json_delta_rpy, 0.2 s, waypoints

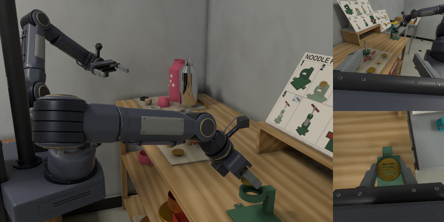R 376 -579 127, 65 -23 -72, -33 -94 0, 48. L 428 214 286, 7 -99 -13, -100 -6 -5, 110. Base. Camera -262 -1044 546, 59 75 -30, 79 -61 0

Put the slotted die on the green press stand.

{"right": {"position": {"x": 8.2, "y": -0.9, "z": -9.9}, "grip": 0.34}, "left": {"position": {"x": 0.1, "y": -0.2, "z": 0.0}}, "base": {"forward": 0.0, "left": -0.1, "turn_left": 0.0}}
